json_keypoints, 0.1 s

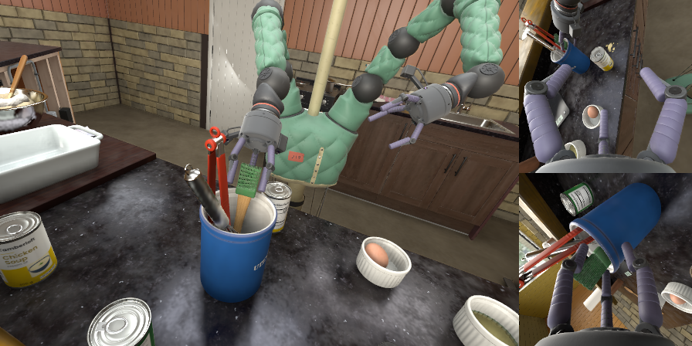R 732 -163 179, 76 -3 -65, -65 -8 -75, 57. L 507 115 279, 21 -82 -53, -98 -20 -7, 102. Camera 1132 -109 433, -87 -7 -49, -15 98 13
{"right": {"points": [641.5, -159.8, 257.6, 757.4, -160.4, 208.2, 707.2, -166.3, 150.3]}, "left": {"points": [482.2, 213.2, 343.1, 447.3, 102.2, 275.4, 566.5, 126.9, 283.4]}}

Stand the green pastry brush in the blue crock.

{"right": {"points": [622.7, -159.1, 271.1, 738.6, -159.6, 221.7, 688.4, -165.6, 163.8]}, "left": {"points": [482.1, 213.2, 343.1, 447.2, 102.2, 275.4, 566.4, 126.9, 283.5]}}
